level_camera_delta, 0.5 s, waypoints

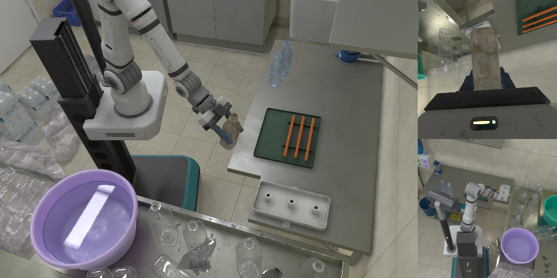R 14 878 719, 63 61 -48, 62 -4 78, 50. Camera 1892, -6 78 63, 100 8 0

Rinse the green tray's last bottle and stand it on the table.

R368480410521535518497
